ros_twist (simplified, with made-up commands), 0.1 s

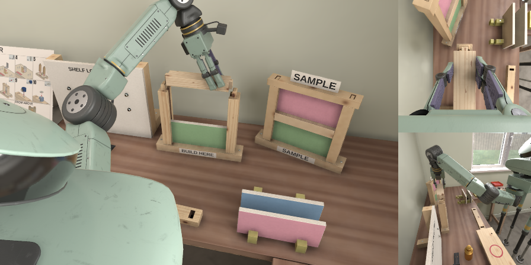R 773 -210 292, -6 -43 -90, -99 14 0, 43. Base. Camera -24 -234 708, 79 8 -61, 9 -100 -2

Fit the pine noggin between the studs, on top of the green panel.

twist: {linear: {x: 0.000, y: 0.000, z: -0.028}, angular: {x: 0.00, y: 0.00, z: 0.00}}
gripper: {position: 0.034}
cmd_vel: {linear: {x: 0.000, y: 0.000}, angular: {z: 0.00}}
